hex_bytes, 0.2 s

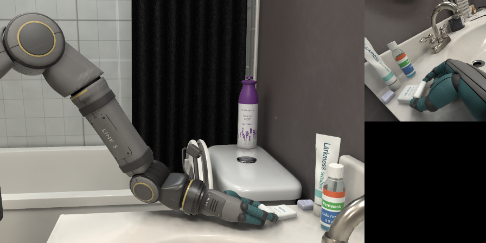R 150 297 631, 88 31 36, 38 0 -93, 24, tips 13 13 105, 12 63 106, 5 36 62. Camera 313, 0 20 98, 100 0 0

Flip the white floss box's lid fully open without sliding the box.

800800800800800800E8980D8907DC81876D7DC8008007D8
